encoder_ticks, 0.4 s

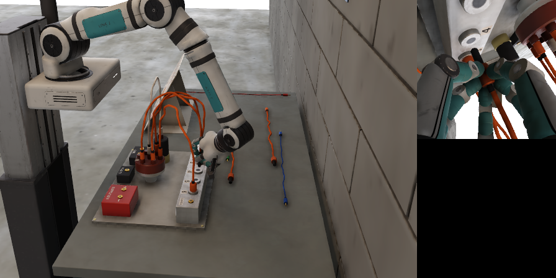R joints 15 64 88 29 76 -164, 478 8 133, -50 62 -61, -40 47 79, 18, tips 0 -18 146, 14 -5 145, 11 12 145, -11 13 145, -13 -4 146. Torso joints 867. Base. Camera 633 -1346 832, -9 90 -42, 100 10 0
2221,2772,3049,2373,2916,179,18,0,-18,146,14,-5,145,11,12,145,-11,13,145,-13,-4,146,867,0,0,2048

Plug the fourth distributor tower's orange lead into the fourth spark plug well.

2213,2775,3056,2375,2916,182,4,-1,-9,141,2,-2,139,4,5,141,-5,0,137,2,4,135,867,0,0,2048
